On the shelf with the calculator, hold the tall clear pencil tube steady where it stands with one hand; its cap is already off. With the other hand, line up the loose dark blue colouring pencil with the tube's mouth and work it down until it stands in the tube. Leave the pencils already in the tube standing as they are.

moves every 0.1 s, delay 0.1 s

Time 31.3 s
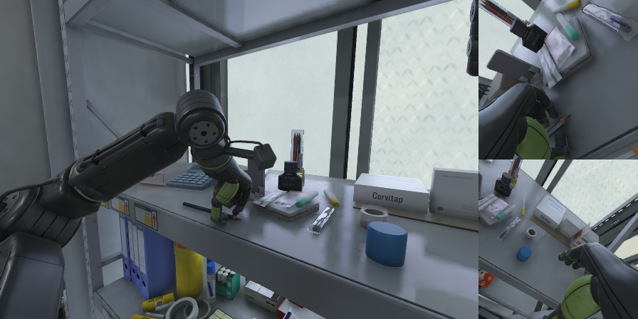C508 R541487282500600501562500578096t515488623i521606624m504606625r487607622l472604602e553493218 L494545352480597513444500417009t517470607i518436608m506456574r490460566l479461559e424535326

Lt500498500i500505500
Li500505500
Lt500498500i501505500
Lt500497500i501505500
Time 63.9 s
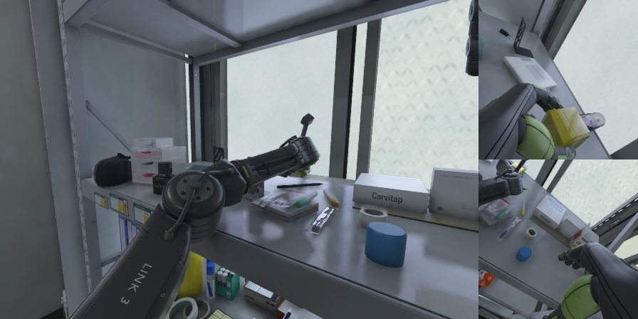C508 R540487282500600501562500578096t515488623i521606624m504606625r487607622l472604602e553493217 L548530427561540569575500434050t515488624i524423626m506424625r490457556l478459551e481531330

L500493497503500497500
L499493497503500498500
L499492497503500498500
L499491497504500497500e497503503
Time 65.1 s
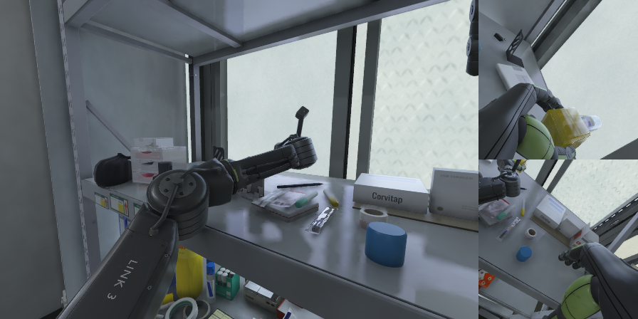C508 R540487282500600501562500578096t515488623i521606624m504606625r487607622l472604602e553493217 L547518426565516574575500434050t515488624i524423626m506424625r490457556l478459551e476530331

L499497498501500499500
L500499498501500500500
hold
L500497497
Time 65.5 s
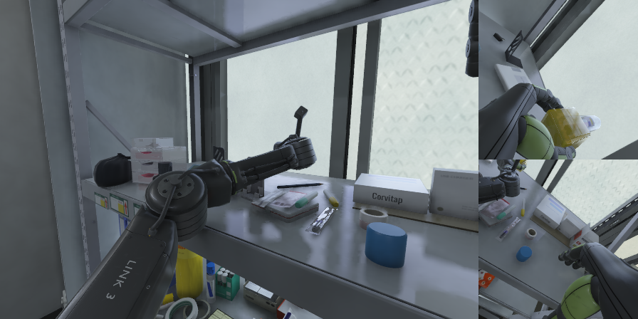C508 R540487282500600500562500578096t515488623i521606624m504606625r487607622l472604602e553493217 L547517426565514575575500434050t515488624i524423626m506424625r490457556l478459551e475531332

L500491495502501499500
L499483493504502497500
L498477491505502495500
L498473490505502495500
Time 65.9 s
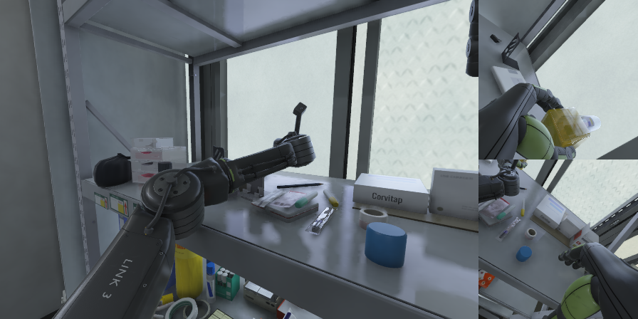C508 R540487282500600501562500578096t515488623i521606624m504606625r487607622l472604602e553493217 L546512425567510574574500433050t515488624i524423626m506424625r490457556l478459551e474530332

L498472490506503495500
L498472490506504495500
L497472488505504495500
L496473486505505495500
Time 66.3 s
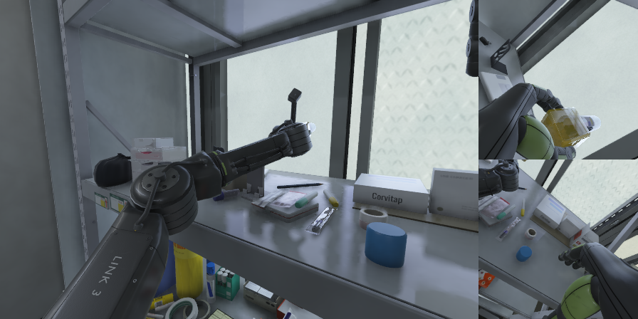C508 R540487282500600501562500578096t515488623i521606624m504606625r487607622l472604602e553493217 L546500421571499571571500429050t515488624i524423626m506424625r490457556l478459551e471528331

L493475483505508495500e481505505
L491476479504510494500e475508506
L488478476504512495500e471509506
L487478472504514496500e469509505
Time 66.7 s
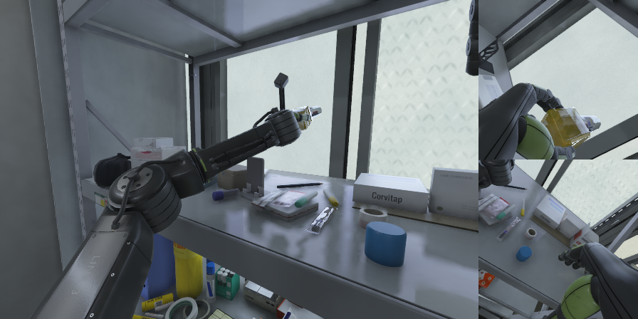C508 R540487282500600501562500578096t515488623i521606624m504606625r487607622l472604602e553493217 L543490413579489561561500421050t515488624i524423626m506424625r490457556l478459551e462529332

L487481471503515496500e468507502
L487483471502515497500
L487486471502515497500
L486488470502515497500
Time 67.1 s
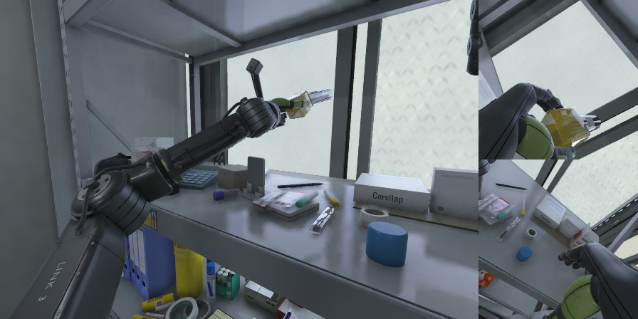C508 R540487282500600501562500578096t515488623i521606624m504606625r487607622l472604602e553493217 L537482401589482542542500409050t515488624i524423626m506424625r490457556l478459551e449531333

L485492471501515498500
L483495471501516499500
L482498470501516499500e469510494
L482501470501515500500
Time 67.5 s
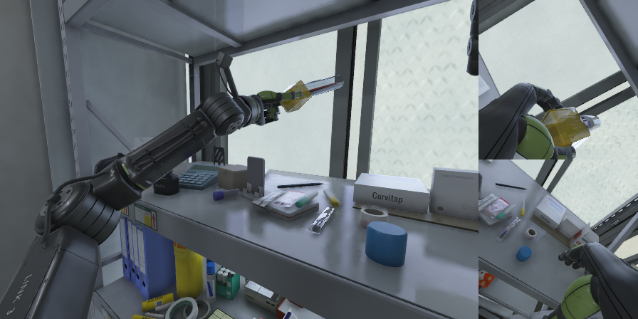C508 R540487282500600501562500578096t515488623i521606624m504606625r487607622l472604602e553493217 L530480387596479519520500402050t515488624i524423626m506424625r490457556l478459551e436536332

L482502471500515500500
L483502471500516500500
L483503471500516501500
L482504472500515501500
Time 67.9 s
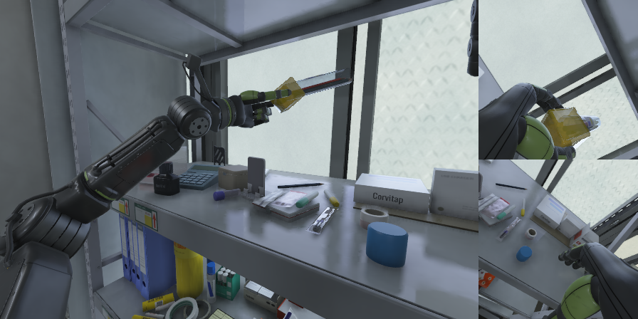C508 R541487282500600501562500578096t515488623i521606624m504606625r487607622l472604602e554493217 L523481375598479497497500400050t515488624i524423626m506424625r490457556l478459551e424541329

L482506474501515501500
L482509477501516502500
L481511480501516503500
L481514483502515503500
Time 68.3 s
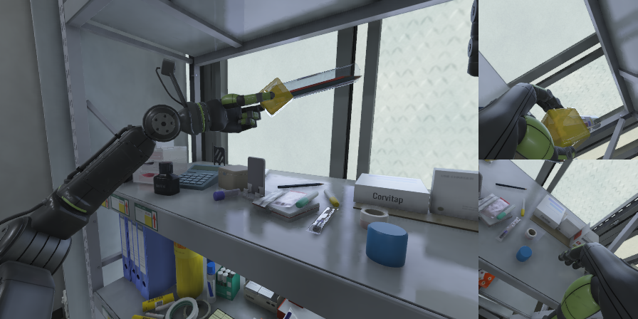C508 R541487282500600501562500578096t515488623i521606624m504606625r487607622l472604602e554493217 L514485363595482474473501404050t515488624i524423626m506424625r490457556l478459551e416549327

L481516487502515504500
L480518490503515505500
L480520491503515505500
L480521491503514505500
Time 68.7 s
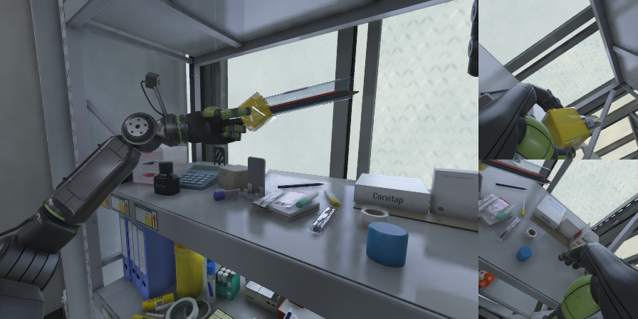C508 R541487282500600501562500578096t515488623i521606624m504606625r487607622l472604602e554493217 L505494358587489453453501412050t515488624i524423626m506424625r490457556l478459551e412556326

L480520492504514505500
L481520492504514505500
L484522493503513505500
L488523494503510505500
